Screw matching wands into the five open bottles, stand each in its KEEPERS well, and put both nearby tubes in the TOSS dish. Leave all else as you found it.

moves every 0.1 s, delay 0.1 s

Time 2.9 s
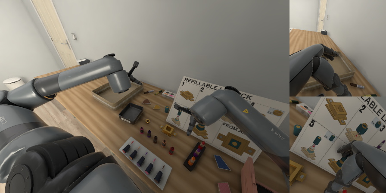C537 R561603325500600500566500575096t517487622i529606624m506607625r482607621e603577240 L482568378547561564575511435096t517513622i529394623m506393625r482393621e396552301 E541538

hold
E492500
E472499
E444499
E412498
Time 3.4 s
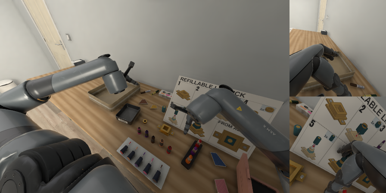C537 R551603330500600500558500581096t517487622i529606624m506607625r482607621e602577251 L467568376540561569581511443096t517513622i529394623m506393625r482393621e389552290 E536538

E384498
E362497
E348497
E343497
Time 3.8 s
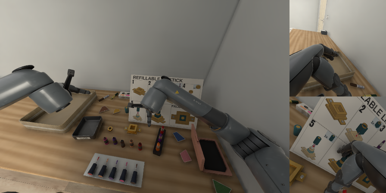C536 R490604341500600500506500600096t517487622i529606624m506607625r482607621e574578301 L394568336498561580599511494096t517513622i529394623m506393625r482393621e373552222 E504537

E349497
E364497
E386498
E416498
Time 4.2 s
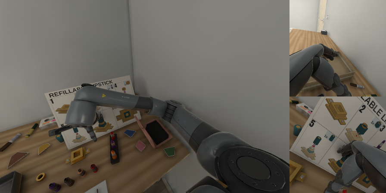C536 R426604314500600500447500585096t517487622i529606624m506607625r482607621e519578330 L352569255452561563584511553096t517513622i529394623m506393625r482393621e400552150 E468536

E449499
hold
hold
hold
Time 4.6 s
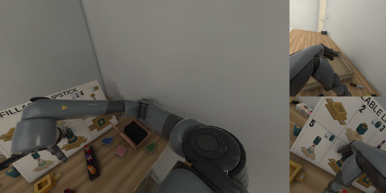C536 R412604300500600500433500574096t517487622i529606624m506607625r482607621e501578332 L349569228442561554574511567096t517513622i529394623m506393625r482393621e416552134 E458536

hold
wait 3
E509500
E528499
E553498
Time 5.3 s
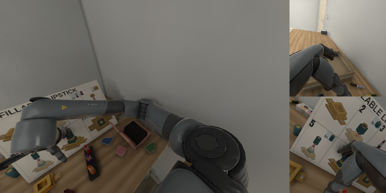C536 R415604303500600500436500577096t517487622i529606624m506607625r482607621e504578332 L349569234444561556576511564096t517513622i529394623m506393625r482393621e412553137 E460536

E580496
E605495
E628494
E646493
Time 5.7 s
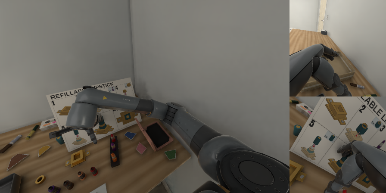C534 R452604331500600500472500596096t517487622i529606624m506607625r482607621e546578321 L364569294471561574595511528096t517513622i529394623m506393625r482393621e383553180 E484535

E660492
E669492
E674492
E672492
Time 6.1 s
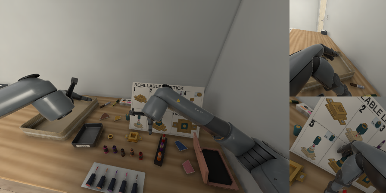C532 R532605337500600500542500591096t517487622i529606624m506607625r482607621e596579268 L441570367527561575590511458096t517513622i529394623m506393625r482393621e380554269 E525533

E664492
E652492
E635493
E614495
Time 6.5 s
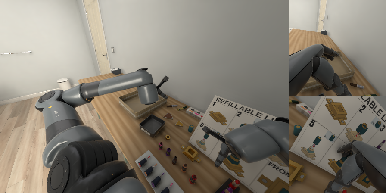C530 R594606292500600500590500543096t517487622i529606624m506607625r482607621e599580198 L543571372568561541543511411096t517513622i529394623m506393625r482393621e433554336 E565531

E588496
E560497
E533498
hold
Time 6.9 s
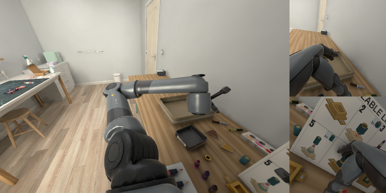C530 R609606259500600500599500513096t517487622i529606624m506607625r482607621e585580168 L586571352578561517513511401096t517513622i529394623m506393625r482393621e471555351 E583530

hold
hold
hold
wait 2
R499495502501501500500
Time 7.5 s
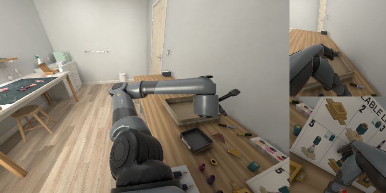C530 R610606257500600500599500511096t517487622i529606624m506607625r482607621e584580167 L588571350578561516511511401096t517513622i529394623m506393625r482393621e473555352 E584530

R498490505502502500500e504489504
R496483510504503500500e507478506
R494476514505504501500e508471509
R493469517506504501500e508464512
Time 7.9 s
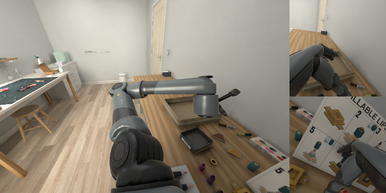C530 R608599262500600506600500506096t517487622i529606623m506607625r482607621e587572169 L588571350578561516511511401096t517513622i529394623m506393625r482393621e473555352 E584530

R492465519507505501500e507459513
R492463520508506501500e505463513
R492466519508506501500e502469514
R495480511e501481509
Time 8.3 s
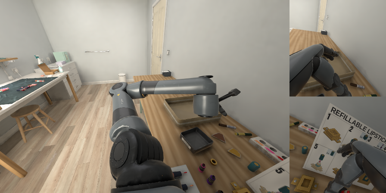C530 R605584270499599517600501498096t517487622i529606623m506607625r482607621e589556175 L588571350578561516511511401096t517513622i529394623m506393625r482393621e473555351 E584530

hold
R500500500
hold
hold
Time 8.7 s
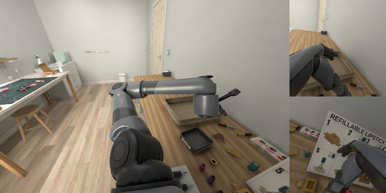C530 R604582271499598517600501497096t517487622i529606623m506607625r482607621e589554176 L588571350578561516511511401096t517513622i529394623m506393625r482393621e473555352 E584530

B500500503
B500500508
B500500515
B500500521
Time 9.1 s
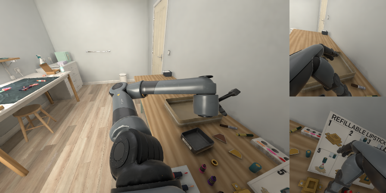C530 R604582271499598518600501498096t517487622i529606623m506607625r482607621e589554176 L588571350578561516511511401096t517513622i529394623m506393625r482393621e473555352 E584530

L499500501 B500500527
B500500533
B500500538
B500500542
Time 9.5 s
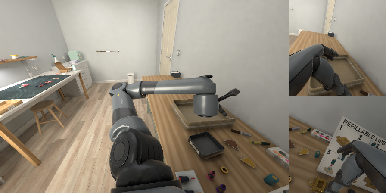C530 R604582271499598517600501498096t517487622i529606623m506607625r482607621e589554176 L588571350578561516511511401096t517513622i529394623m506393625r482393621e473555352 E584530

L499500500 B500500546
R499500501 B500500551
B500500557
B500500561
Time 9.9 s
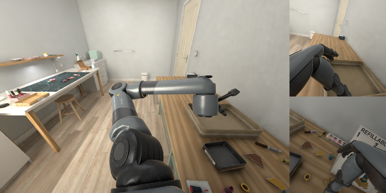C530 R604583272499598517600501498096t517487622i529606623m506607625r482607621e589554176 L588571350578561516511511401096t517513622i529394623m506393625r482393621e472555351 E584530

L499499501 B500500566
B500500569
B500500571
B500500575
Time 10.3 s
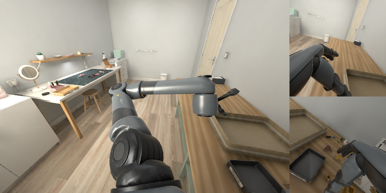C530 R604583272499598517600501498096t517487622i529606623m506607625r482607621e589554176 L588571350578561516511511401096t517513622i529394623m506393625r482393621e472555351 E584530

R500499500 B500500579
B500500581
L499500500 B500500582
B500500584
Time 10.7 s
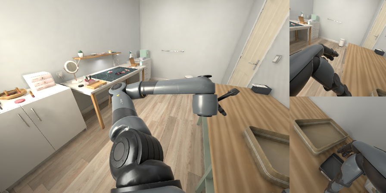C530 R604582272499598517600501498096t517487622i529606623m506607625r482607621e589554176 L588571350578561516511511401096t517513622i529394623m506393625r482393621e472555351 E584530

B500500585
B500500586
B500500586
B500500586
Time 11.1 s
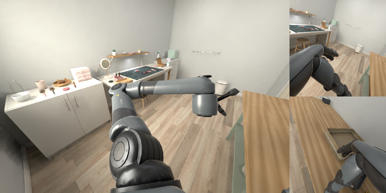C530 R604582272499598517600501498096t517487622i529606623m506607625r482607621e589554176 L588571350578561516511511401096t517513622i529394623m506393625r482393621e472555351 E584530

B500500585
B500500585
B500500582
B500500582
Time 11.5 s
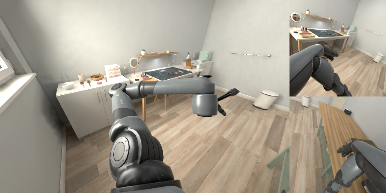C530 R604582272499598517600501498096t517487622i529606623m506607625r482607621e589554176 L588571350578561516511511401096t517513622i529394623m506393625r482393621e472555351 E584530

B500500579
B500500575
B500500572
B500500570
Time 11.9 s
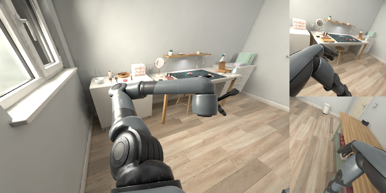C530 R604582272499598517600501498096t517487622i529606623m506607625r482607621e589554176 L588571350578561516511511401096t517513622i529394623m506393625r482393621e472555351 E584530

B500500567
B500500562
B500500558
R500500499 L501500499 B500500553
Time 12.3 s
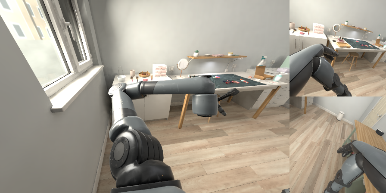C530 R604582272499598517600501498096t517487622i529606623m506607625r482607621e589554176 L588571350578561516511511401096t517513622i529394623m506393625r482393621e472555351 E584530

B500500548
B500500543
L500499499 B500500538
R500500499 B500500532
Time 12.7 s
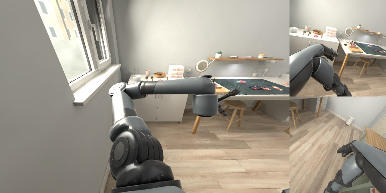C530 R604582272499598517600501498096t517487622i529606623m506607625r482607621e589554176 L588571350578561516511511401096t517513622i529394623m506393625r482393621e472555351 E584530

B500500527
B500500522
L501500499 B500500516
R500500499 B500500510
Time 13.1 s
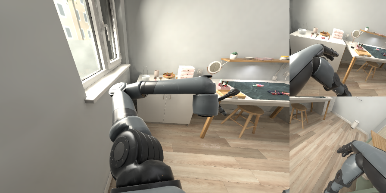C530 R604582271499598517600501498096t517487622i529606623m506607625r482607621e589554176 L588571350578560516511511401096t517513622i529394623m506393625r482393621e473555351 E584530

hold
B504500500
B512500499
B521500499
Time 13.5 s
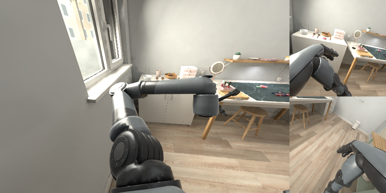C530 R604582271500598517600501498096t517487622i529606623m506607625r482607621e590554176 L589571350578560516511511401096t517513622i529394623m506393625r482393621e474555352 E584530

B530500499
B538500499
B546500500
B552500500
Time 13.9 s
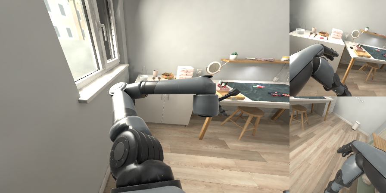C530 R604582271499598517600501497096t517487622i529606623m506607625r482607621e589554176 L588571350578560516511511401096t517513622i529394623m506393625r482393621e473555352 E584530

B557500499
B562500499
R501500500 B566500499
B568500499
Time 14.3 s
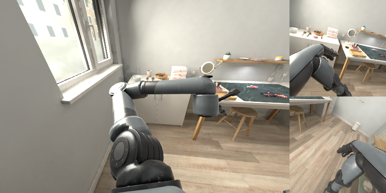C530 R604582271499598517600501497096t517487622i529606623m506607625r482607621e589554176 L588571350578560516511511401096t517513622i529394623m506393625r482393621e473555351 E584530

B569500499
B569500500
B568500500
B565500500
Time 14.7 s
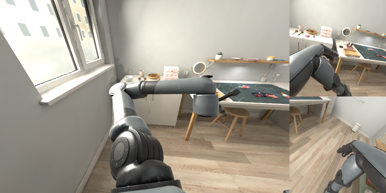C530 R604582271499598517600501498096t517487622i529606623m506607625r482607621e589554176 L588571350578561516511511401096t517513622i529394623m506393625r482393621e473555352 E584530

B560500499
B555500499
B550500500
B542500500
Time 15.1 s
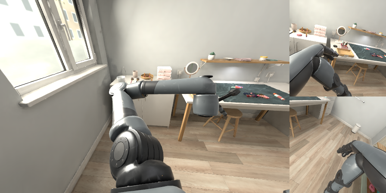C530 R604583271499598517600502498096t517487622i529606623m506607625r482607621e588554176 L588571350578561516511511401096t517513622i529394623m506393625r482393621e472555352 E584530

B535500500
B526500500
B517500500
B509500500
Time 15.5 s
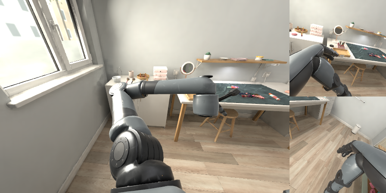C530 R604583271499598517600502498096t517487622i529606623m506607625r482607621e588554176 L588571350578561516511511401096t517513622i529394623m506393625r482393621e472555351 E584530

hold
hold
hold
hold
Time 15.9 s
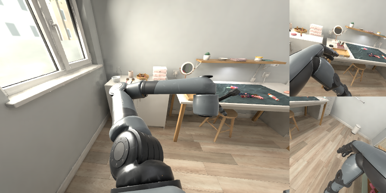C530 R604582271499598517600501498096t517487622i529606623m506607625r482607621e589554176 L588571350578560516511511401096t517513622i529394623m506393625r482393621e473555352 E584530

hold
hold
B500500497
B501500493
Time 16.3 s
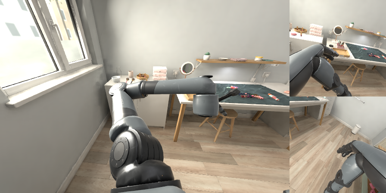C530 R604582271499598517600501498096t517487622i529606623m506607625r482607621e589554176 L588571350578561516511511401096t517513622i529394623m506393625r482393621e473555351 E584530

B501500488
B501500484
B501500480
B502500476
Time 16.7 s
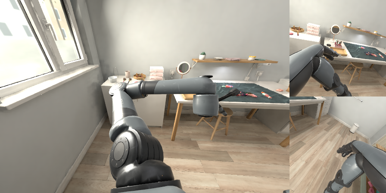C530 R604582271499598517600501498096t517487622i529606623m506607625r482607621e589554176 L588571350578561516511511401096t517513622i529394623m506393625r482393621e473555351 E584530

R500500499 B502500472
L501500499 B502500468
B502500465
B503500461
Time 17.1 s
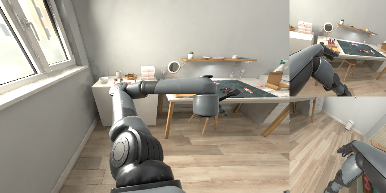C530 R604582271499598517600501498096t517487622i529606623m506607625r482607621e589554176 L588571350578561516511511401096t517513622i529394623m506393625r482393621e473555352 E584530

B503500458
B503500454
L501500499 B504500451
B504500447
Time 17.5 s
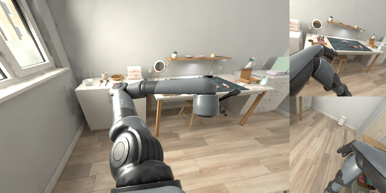C530 R604582271499598517600501498096t517487622i529606623m506607625r482607621e589554176 L589571350578560516511511401096t517513622i529394623m506393625r482393621e473555352 E584530

B504500444
R500500499 B504500440
B504500437
B505500434
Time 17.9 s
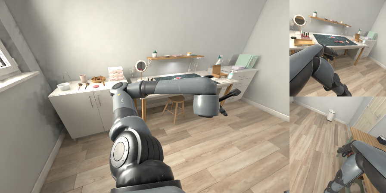C530 R604583271499598517600501498096t517487622i529606623m506607625r482607621e589554176 L589571350578561516511511401096t517513622i529394623m506393625r482393621e473555352 E584530

B505500431
B505500430
B505500427
L500499499 B505500424
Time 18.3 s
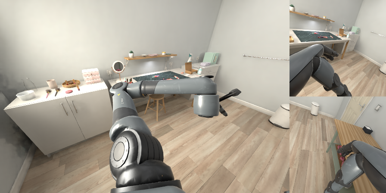C530 R604583271499598517600501498096t517487622i529606623m506607625r482607621e589554176 L589571350578561516511511401096t517513622i529394623m506393625r482393621e473555352 E584530

R500499499 B505499421
B506499419
B506499417
B506499418
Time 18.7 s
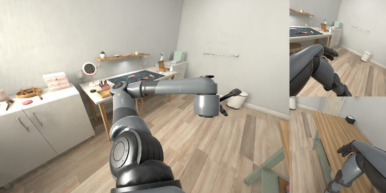C530 R604582271499598517600501498096t517487622i529606623m506607625r482607621e588554175 L589571350578561516511511401096t517513622i529394623m506393625r482393621e473554352 E584530

B506499417
B506499416
B506499413
B506499412
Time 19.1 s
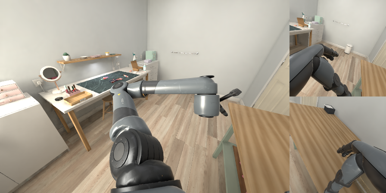C530 R604582271499598517600501498096t517487622i529606623m506607625r482607621e589554175 L589571350578561516511511401096t517513622i529394623m506393625r482393621e474554352 E584530

R500500499 B506499412
B506499413
B506499412
B506499413
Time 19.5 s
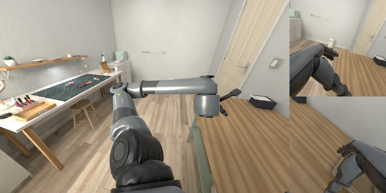C530 R604582271499598517600501498096t517487622i529606623m506607625r482607621e589554175 L589571350578561516511511401096t517513622i529394623m506393625r482393621e473554352 E584530

B506499414
B506499414
B506499414
B506499415
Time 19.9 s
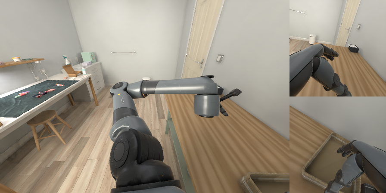C530 R604582271499598517600501498096t517487622i529606623m506607625r482607621e589554175 L589571350578561516511511401096t517513622i529394623m506393625r482393621e473554352 E584530

B506499417
B505499419
B505499418
B505499421
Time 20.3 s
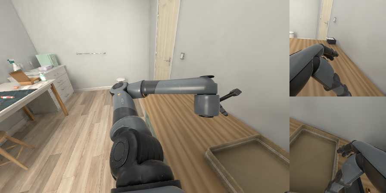C530 R604582271499598517600501498096t517487622i529606623m506607625r482607621e589554175 L589571350578561516511511401096t517513622i529394623m506393625r482393621e473554352 E584530

B505499423
B505499425
B505499427
B505499430
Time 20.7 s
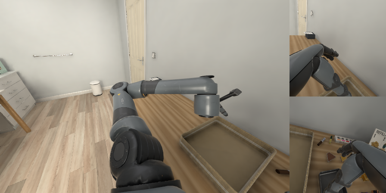C530 R604582271499598517600501498096t517487622i529606623m506607625r482607621e589554175 L589571350578561516511511401096t517513622i529394623m506393625r482393621e473554352 E584530

B504499433
L499500500 B504499436
B504499438
B504499441
